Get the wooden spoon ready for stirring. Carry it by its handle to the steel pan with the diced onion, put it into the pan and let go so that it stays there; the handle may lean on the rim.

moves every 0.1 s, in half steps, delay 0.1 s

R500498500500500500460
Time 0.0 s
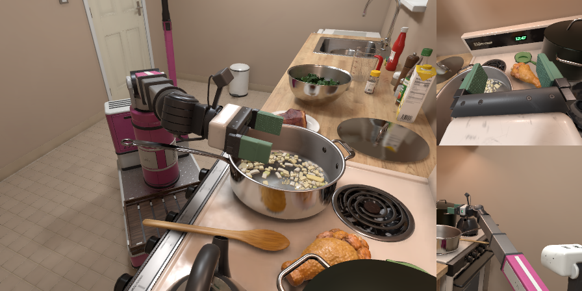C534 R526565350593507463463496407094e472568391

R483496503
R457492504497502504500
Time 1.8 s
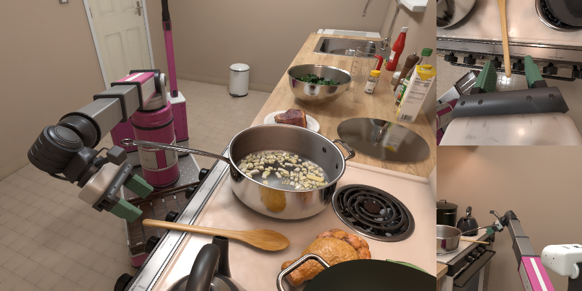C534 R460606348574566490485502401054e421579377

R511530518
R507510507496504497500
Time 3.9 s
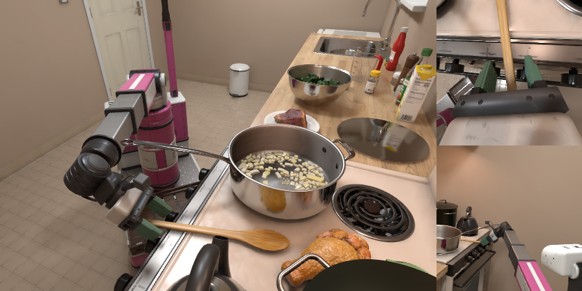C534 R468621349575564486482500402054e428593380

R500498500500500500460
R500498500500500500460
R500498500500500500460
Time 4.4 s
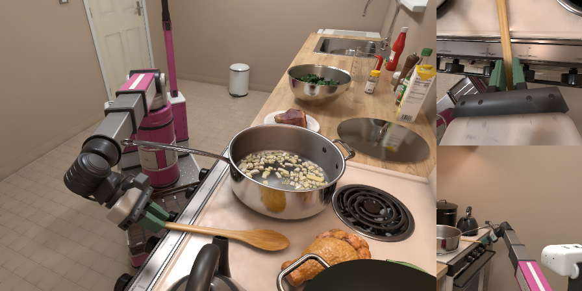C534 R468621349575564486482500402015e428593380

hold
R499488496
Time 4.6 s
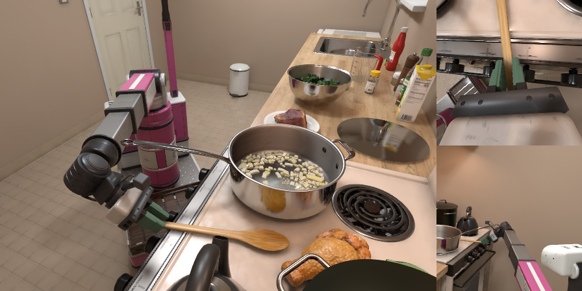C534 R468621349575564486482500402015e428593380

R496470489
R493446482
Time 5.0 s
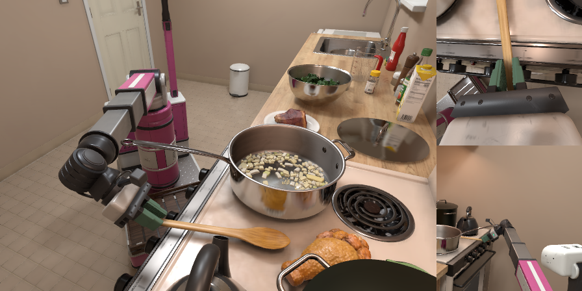C534 R467614346575565486482500402014e427585377

R500418488502500502500
R505440497
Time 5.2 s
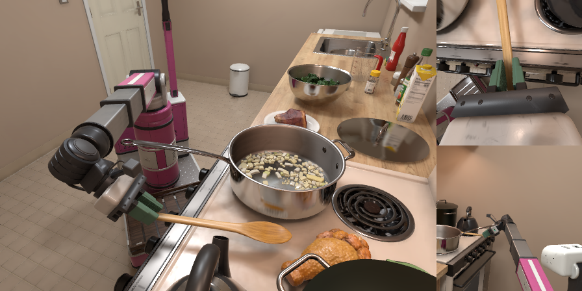C534 R466606344575565486482500402014e427577375

R504470499500500502500
hold
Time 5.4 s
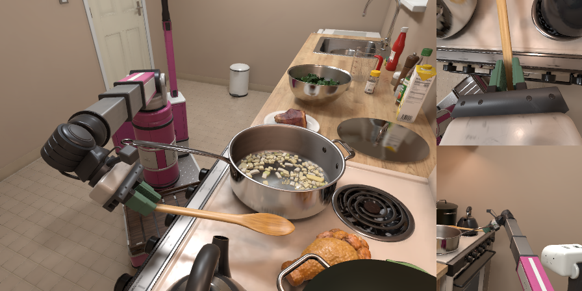C534 R467600344574566487482500402014e427574375

hold
hold
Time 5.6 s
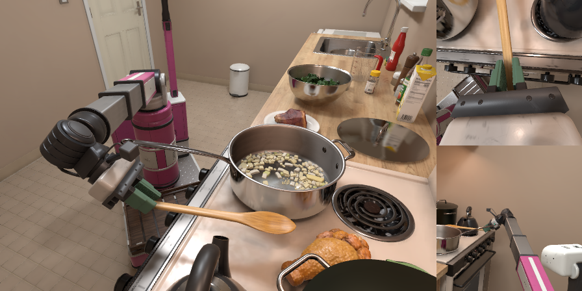C534 R467600344574566486482500402014e428573375

hold
R513474505
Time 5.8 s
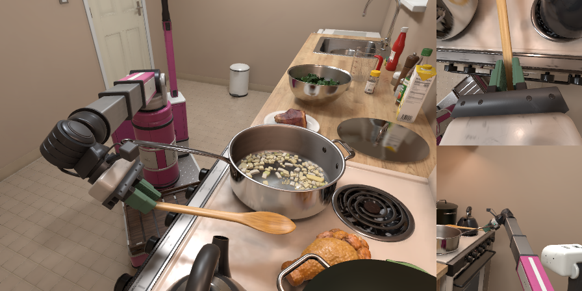C534 R467600344574566486482500402014e428574375

R528448513
R540428526501502504500
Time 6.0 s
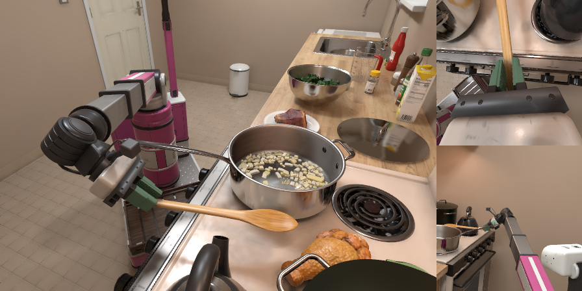C534 R469595345574566486482500402014e430569376

R546424539502504509500
R551424556502504513500
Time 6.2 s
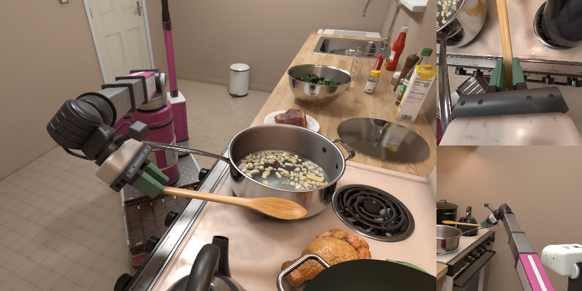C534 R474588349571569486480500402014e435561379

R551434566503504515500
R553446575503504515500
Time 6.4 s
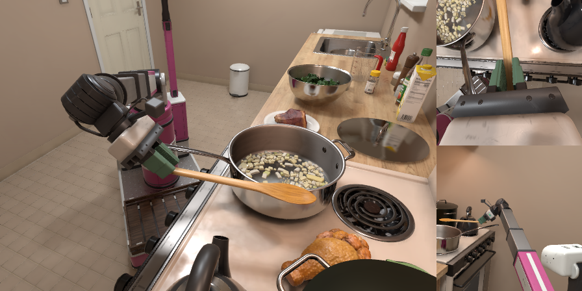C534 R479581356567573485479500402014e441554386

R554454579503504515500
R558464584503502515500
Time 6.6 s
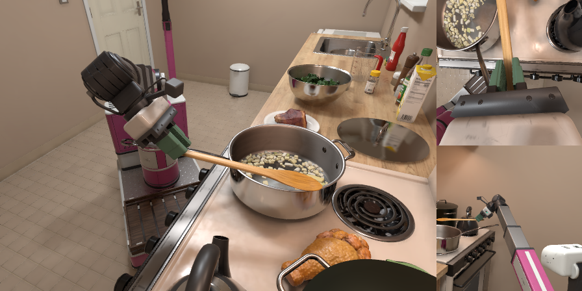C534 R484576364563576485477500403014e448548394

R559476586504502513500
R559492588504504513500
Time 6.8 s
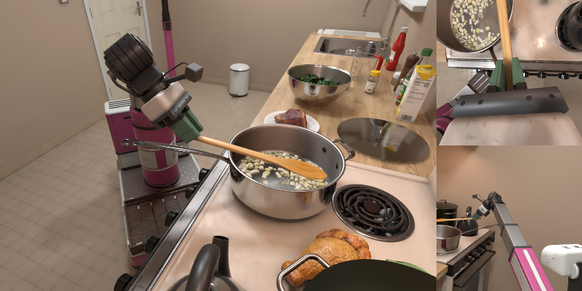C534 R491573373558580486477500403014e455544402

R555508586504504513500
R550526579505502515500
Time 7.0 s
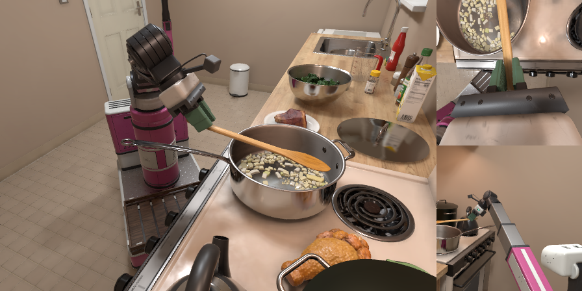C534 R496574382554583486475500403014e462544410

R542540569506502513500
R532548555504502511500
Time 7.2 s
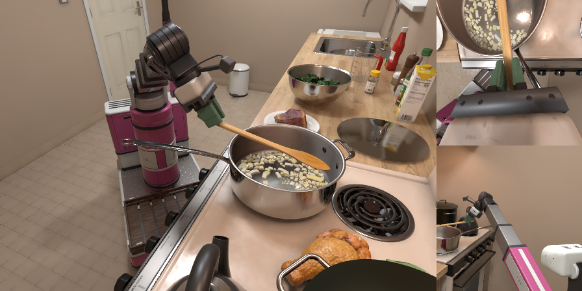C534 R501578389549586487474500403014e468546416

R521550542502500509500
R515546529501500506500
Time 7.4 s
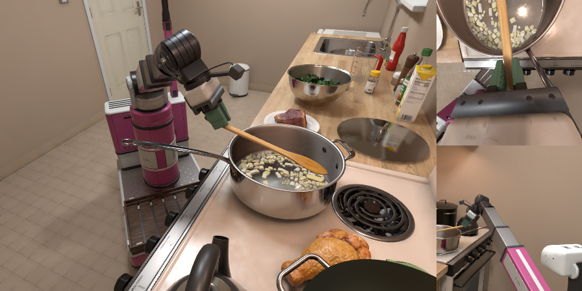C534 R503583394546588488474500403014e471551421

R510542520501500504500
R508532512502500502500
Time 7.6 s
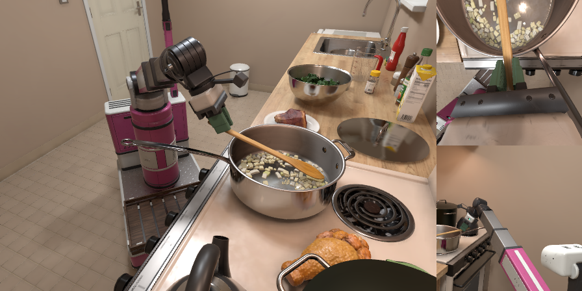C534 R505588396545589488474500404014e473554423

R503522507
R502510502
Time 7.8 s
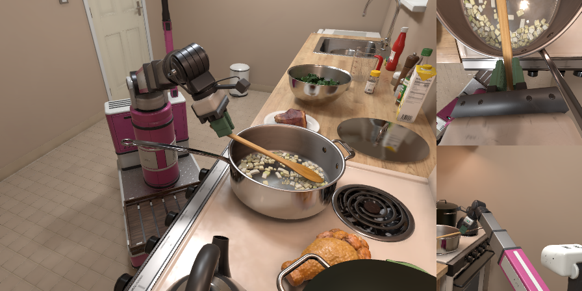C534 R505591397545589488474500404014e473557424

R500504500
hold
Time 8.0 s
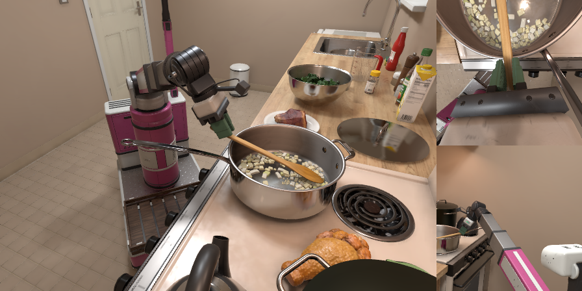C534 R505591397545589488474500404014e473557424

hold
R498498500500500502533
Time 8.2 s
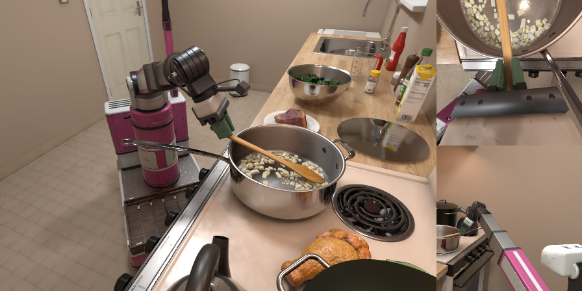C534 R505591397545589488474500404014e473557424

hold
R500500500
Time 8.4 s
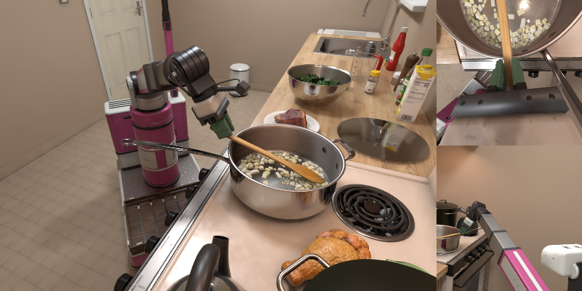C534 R505591397544589488474500404026e473557424

hold
R500496500
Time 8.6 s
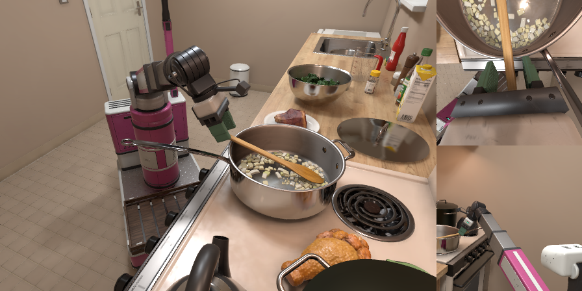C534 R505591397544589488474500404047e474557424

R496480499
R492460500
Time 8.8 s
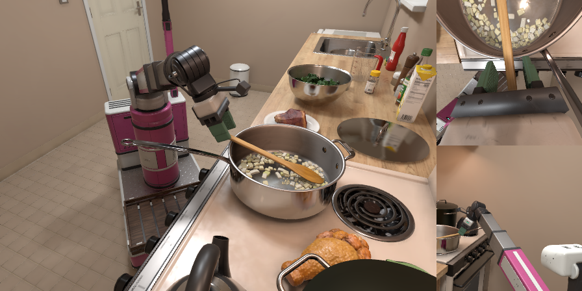C534 R505590397544589488474500404047e473556424

R487438502
R487420504
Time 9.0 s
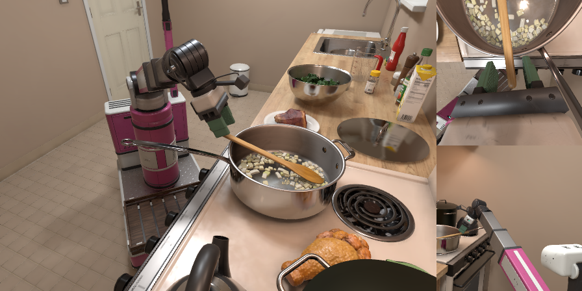C534 R504584397544589488474500404047e472551424

R487410502
R489404502
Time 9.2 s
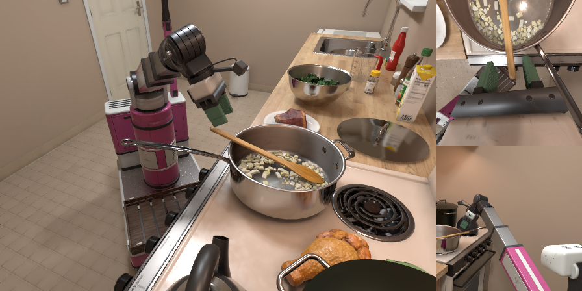C534 R502575398544589488474500404047e471543424

R494410501
R496418501
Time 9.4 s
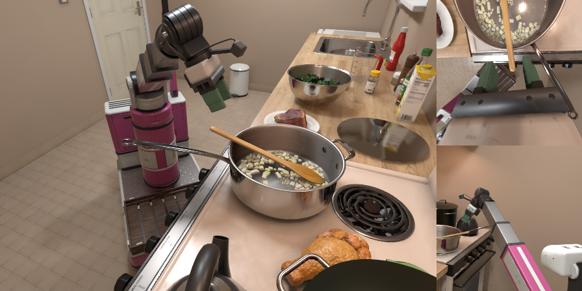C534 R502566398544589488474500404047e471534424

R498432500
R500446500
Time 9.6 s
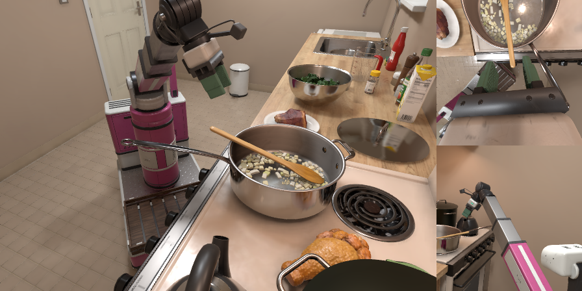C534 R501559398544589488474500404047e471528424

R500468500
hold
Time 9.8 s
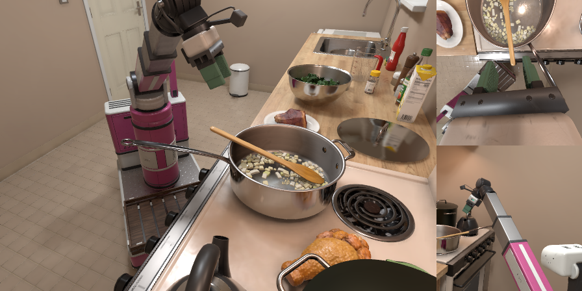C534 R501555398544589488474500404047e471524423

hold
hold
hold
